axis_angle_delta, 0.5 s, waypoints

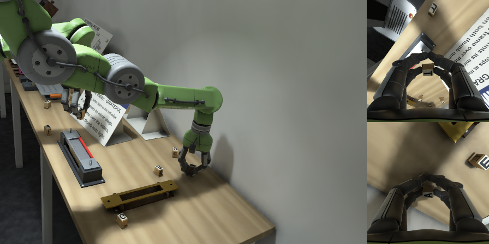R 615 -278 25, 0 0 -100, -51 86 0, 0, tips 18 -7 146, 18 6 146, -18 18 146, -18 -18 146. L 386 72 131, 1 1 -100, 85 53 1, 0, tips 18 7 146, 18 -6 146, -18 -17 147, -18 19 146. Base. Camera -80 -794 600, 69 59 -43, 70 -69 18

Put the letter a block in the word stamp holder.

right position: 0.0 0.0 0.0; rotation: -0.04 -0.10 -0.99 0.5; gripper: 0.0; thumb: 0.0 0.2 -0.1; index: 0.0 -0.2 -0.1; middle: 0.0 -0.6 -0.2; ring: 0.0 0.6 -0.2
left position: -3.2 -8.6 -2.7; rotation: -0.01 0.01 -1.00 45.9; thumb: 0.0 -0.2 -0.1; index: 0.0 0.3 -0.1; middle: 0.0 0.5 -0.2; ring: 0.0 -0.5 -0.2
base: 0.0 0.0 0.0
